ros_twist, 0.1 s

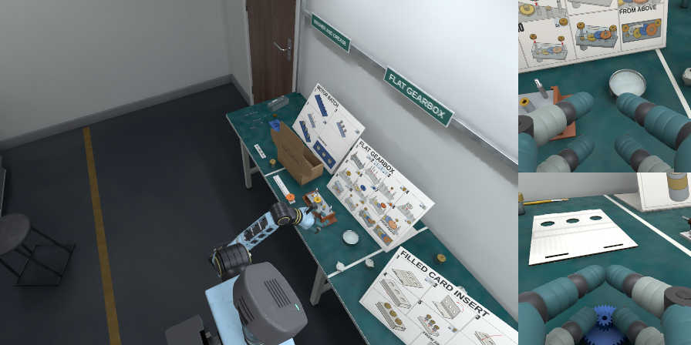R 478 -456 33, 92 -31 -25, -32 -95 0, 0, tips 19 -7 130, 19 8 131, -19 13 131, -19 -14 131. L 479 327 155, 79 -14 -60, -18 -98 0, 16, tips 19 16 131, 19 -16 131, -19 -16 131, -19 16 131. Base. Camera 9 -185 1259, 24 60 -76, 90 -42 -4

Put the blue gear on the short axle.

right_twist: {linear: {x: 0.001, y: 0.012, z: 0.059}, angular: {x: -0.03, y: -0.02, z: 0.09}}
right_gripper: {position: 0.000}
right_thumb: {thumb_x: 0.000, thumb_y: 0.000, thumb_z: 0.000}
right_index: {index_x: 0.000, index_y: 0.000, index_z: 0.000}
right_middle: {middle_x: 0.000, middle_y: 0.000, middle_z: 0.000}
right_ring: {ring_x: 0.000, ring_y: 0.000, ring_z: 0.000}
left_twist: {linear: {x: 0.000, y: 0.000, z: 0.000}, angular: {x: 0.00, y: 0.00, z: 0.00}}
left_gripper: {position: 0.016}
left_thumb: {thumb_x: 0.000, thumb_y: 0.000, thumb_z: 0.000}
left_index: {index_x: 0.000, index_y: 0.000, index_z: 0.000}
left_middle: {middle_x: 0.000, middle_y: 0.000, middle_z: 0.000}
left_ring: {ring_x: 0.000, ring_y: 0.000, ring_z: 0.000}
cmd_vel: {linear: {x: 0.000, y: 0.000}, angular: {z: 0.00}}
